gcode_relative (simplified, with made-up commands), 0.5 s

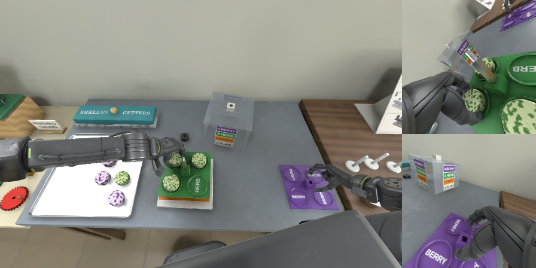R 260 -467 57, 12 46 -88, 97 -26 -1, 53, tips 13 6 105, 20 72 105, 5 72 106, -8 33 56, -18 33 50. L 441 -2 101, 0 0 -100, -57 82 0, 44, tips 12 -10 105, 20 -66 106, 6 -66 105, -8 -34 51, -18 -34 46. Base. Camera 124 -20 655, 58 -14 -80, -24 -97 0

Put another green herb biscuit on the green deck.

T1 G91 G1 X0.0 Y0.0 Z0.0 A0.0 B0.0 C0.0 S53.1
T2 G91 G1 X-0.3 Y0.5 Z4.4 A0.0 B0.0 C0.0 S48.2
T2 M100 (thumb) 0.2 7.1 0.2
T2 M100 (index) 0.1 -4.6 0.2
T2 M100 (middle) 0.1 -5.1 0.3
